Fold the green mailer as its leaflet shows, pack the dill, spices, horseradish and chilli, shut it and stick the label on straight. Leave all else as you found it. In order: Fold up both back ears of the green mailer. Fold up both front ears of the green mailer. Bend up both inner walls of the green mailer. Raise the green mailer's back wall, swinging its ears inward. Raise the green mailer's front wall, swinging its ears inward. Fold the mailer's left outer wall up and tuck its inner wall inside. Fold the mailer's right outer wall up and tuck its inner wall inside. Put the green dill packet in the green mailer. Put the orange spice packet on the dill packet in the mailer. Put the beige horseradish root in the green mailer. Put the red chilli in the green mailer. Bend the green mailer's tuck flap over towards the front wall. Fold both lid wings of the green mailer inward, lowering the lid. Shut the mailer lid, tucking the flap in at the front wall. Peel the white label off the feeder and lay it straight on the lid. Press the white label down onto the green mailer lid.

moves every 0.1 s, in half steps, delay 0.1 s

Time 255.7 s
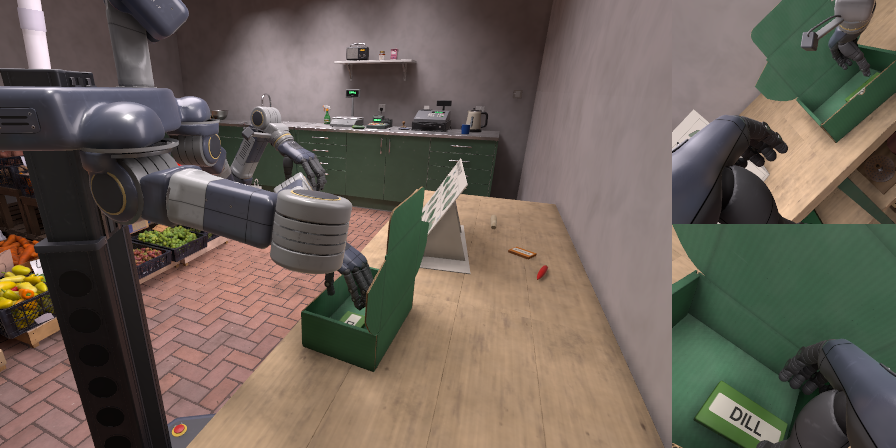C520 R509599421500600500588500453063t515508624i521585625m504586625r488586621l473589609e495538358 L479567502515598488421519559075t515498625i521409626m504409625r488408622l473407608e417585550

R486460485501470496500
R485476481501464496500
R485478479503464496500i500501500l500499501
R485476481503464496500
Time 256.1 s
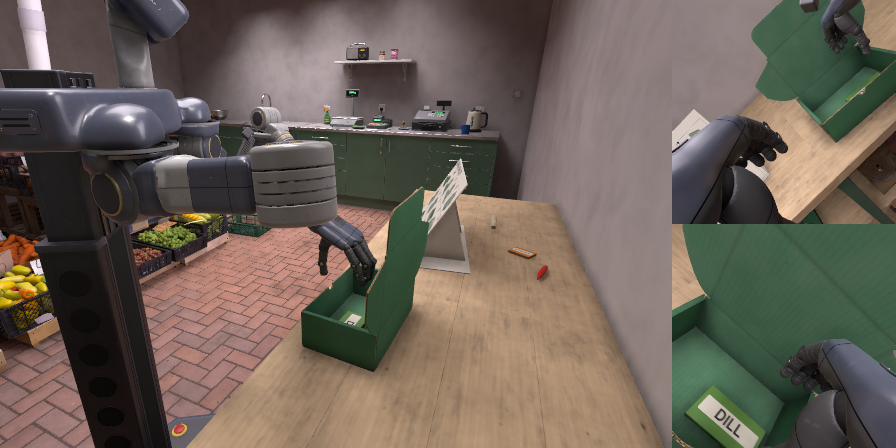C520 R507588419503600500596498471074t515503624i521591625m504591625r488592621l473593607e490525350 L479567502515598488421519558075t515498625i521409626m504409625r488408622l473407608e418585550

R485476483501462496500l499500500
R485478483501462494500l500501500e441514435
R485476481503464494500e432526435
R487476481503464494500l500501500
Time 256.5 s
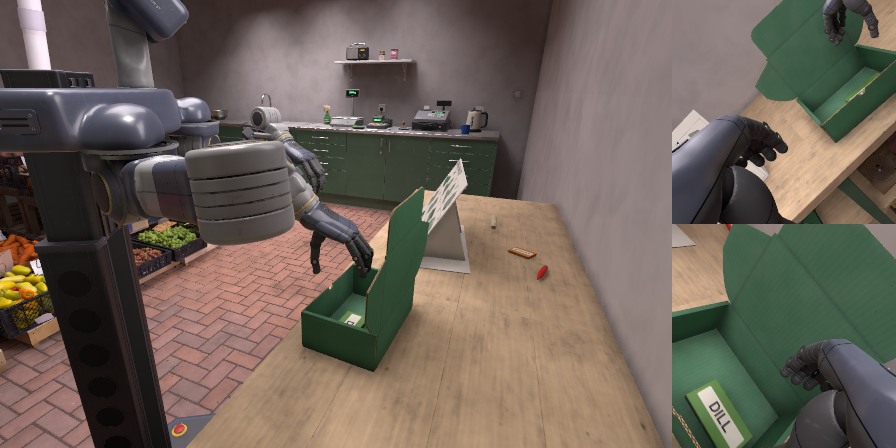C520 R504582415506600503600494503075t515502624i521592625m504592625r488592621l472593608e474526332 L479567502515598488421519559075t515498625i521409626m504409625r488408622l473407608e417585550

R485476481501464496500
R485476483501464496500
R485476483501464494500
R485478481501464496500
